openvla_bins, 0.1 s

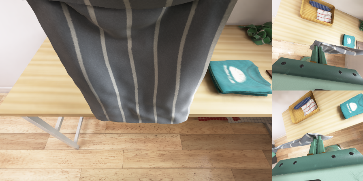R 108 -109 129, -12 5 99, 97 22 11, 2. L -129 -114 130, 14 5 99, 99 -5 -14, 2. Base. Head 0 54. Camera 1236, 0 -58 -81

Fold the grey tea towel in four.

128 135 136 127 127 129 0 128 135 136 127 128 128 12 128 128 128 128 128
